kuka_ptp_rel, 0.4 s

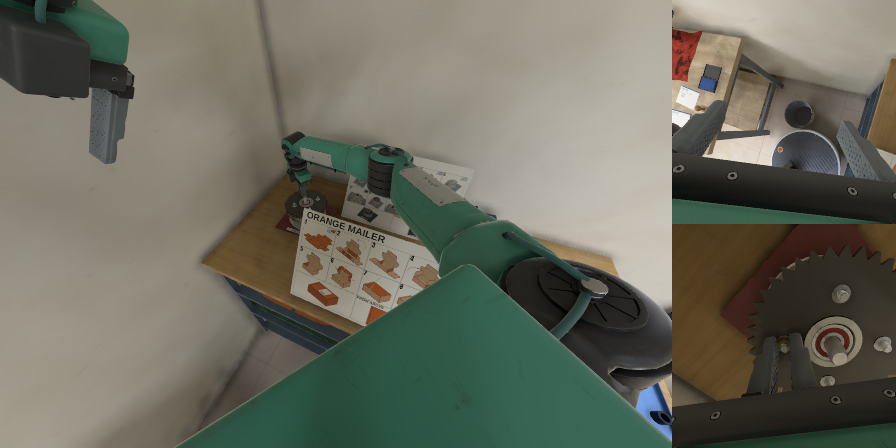R joints 76 20 -86 40 -99 79 107, 795 -269 112, 1 -1 -100, -100 -5 0, 12. L joints 151 15 -105 106 134 -115 -66, 379 99 619, 10 59 -80, 64 -66 -40, 110. Torso joints 806. Base. Head -30 49. Camera 124 -40 714, 57 -33 -75, -50 -87 0

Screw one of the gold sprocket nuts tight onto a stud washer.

R: PTP_REL {A1 0.03, A2 0.05, A3 0.03, A4 -0.06, A5 0.07, A6 0.00, A7 -0.80}
R: GRIP(7.1)
